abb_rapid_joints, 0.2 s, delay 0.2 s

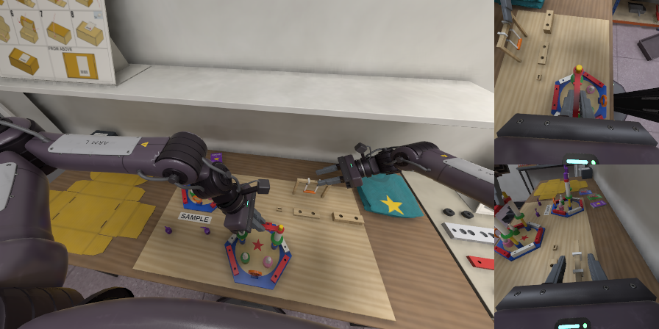R joints 89 55 -108 76 -39 55 40, 564 -199 136, 0 84 -54, 100 0 0, 42. L joints 97 49 -95 136 -55 4 88, 330 6 175, 0 -53 -85, -100 -1 0, 11. Torso joints 689. Base. Camera 134 12 621, 68 11 -73, 16 -99 0
T_ROB_R: MoveAbsJ [89.3,54.8,-108.0,75.7,-39.0,54.7,39.8], vmax, fine, tool0;
T_ROB_R: g_MoveTo 41.7;
T_ROB_L: MoveAbsJ [96.5,49.4,-95.3,135.6,-54.6,4.0,88.4], vmax, fine, tool0;
T_ROB_L: g_MoveTo 10.6;
Set_torso [689.1];
Set_base [0.0,0.0,0.0];

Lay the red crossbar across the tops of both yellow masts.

T_ROB_R: MoveAbsJ [89.1,54.8,-107.8,76.0,-38.8,54.4,40.0], vmax, fine, tool0;
T_ROB_L: MoveAbsJ [96.6,49.3,-95.2,135.6,-54.8,4.1,88.6], vmax, fine, tool0;
T_ROB_L: g_MoveTo 0.3;
Set_base [0.1,0.0,0.0];
